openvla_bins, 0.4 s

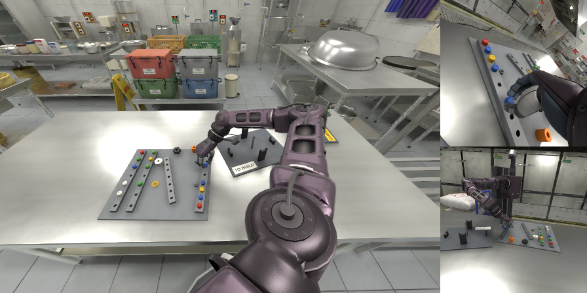R -59 72 623, -4 74 68, -83 35 -43, 14, tips 13 27 104, 20 53 105, 5 53 105, -9 36 47, -18 35 43. Base. Head -52 44. Camera 529, 0 -72 -70

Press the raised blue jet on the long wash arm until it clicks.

128 114 114 128 132 132 98 128 122 128 128 133 128 128 133 128 128 126 132 128 127 132 128 128 128 128 128
